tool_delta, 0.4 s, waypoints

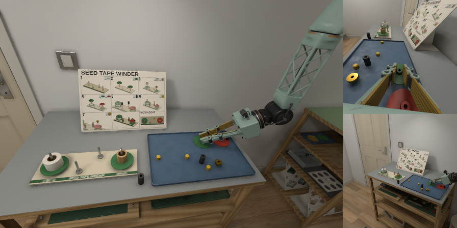R 223 524 590, -84 54 1, 2 0 100, 23. Base. Camera 560, 6 56 83, 99 -10 0

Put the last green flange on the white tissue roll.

R510498501500500500477 B500500500
